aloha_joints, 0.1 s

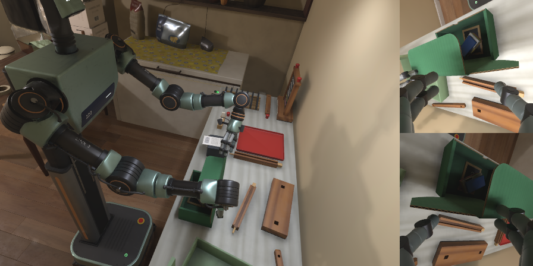R joints 48 -1 51 29 -103 -100, 628 -115 1046, -9 49 -87, -26 83 49, 84, tips 0 -50 146, 12 52 146, -12 50 146. L joints 51 -1 55 31 -107 -100, 633 114 1091, -8 -50 -86, 32 81 -50, 83, tips 0 51 145, 12 -50 147, -12 -49 147. Torso joints 872. Base. Camera 613 -658 1831, -11 75 -65, 97 21 8
[0.882, -0.012, 0.957, 0.545, -1.876, -1.752, 0.66, 0.000, 0.051, 0.145, 0.012, -0.050, 0.147, -0.012, -0.049, 0.147, 0.845, -0.017, 0.885, 0.514, -1.794, -1.751, 0.67, 0.000, -0.050, 0.146, 0.012, 0.052, 0.146, -0.012, 0.050, 0.146, 0.872, 0.000, 0.000, 0.000]

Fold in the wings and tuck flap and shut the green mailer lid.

[0.954, -0.027, 0.763, 0.491, -1.813, -1.826, 0.66, 0.000, 0.051, 0.145, 0.012, -0.050, 0.147, -0.012, -0.049, 0.147, 0.841, -0.022, 0.888, 0.495, -1.789, -1.749, 0.55, 0.000, -0.050, 0.146, 0.012, 0.044, 0.147, -0.012, 0.046, 0.146, 0.871, 0.000, 0.000, 0.000]
